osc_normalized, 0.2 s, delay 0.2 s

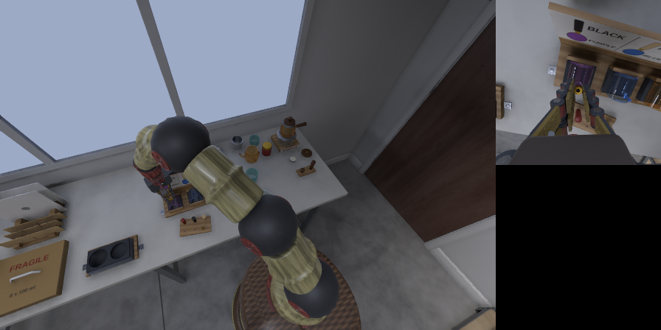R 602 320 957, 0 -1 -100, 23 -97 1, 13. Base. Camera 47 166 1807, 55 -25 -80, -41 -91 1

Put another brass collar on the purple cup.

[-0.001, 0.000, -0.022, 0.000, 0.000, 0.000, 0.87, 0.000, 0.000, 0.000]
